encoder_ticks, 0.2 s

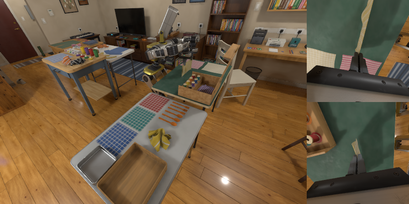R joints 109 11 -93 111 -73 84 7, 303 30 148, 0 1 -100, -100 -3 0, 2. L joints 92 61 -75 136 103 -101 -11, 296 201 146, 0 -1 -100, -100 -4 0, 2. Torso joints 292. Base. Camera 899 -1179 728, -52 57 -63, 78 63 -7
3285,2169,992,3315,1223,3001,2132,2,3090,2737,1199,3595,3220,902,1923,2,292,0,0,2048

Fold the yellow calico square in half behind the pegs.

3291,2174,998,3310,1231,3010,2124,3,3104,2728,1198,3583,3231,896,1923,4,295,0,0,2048
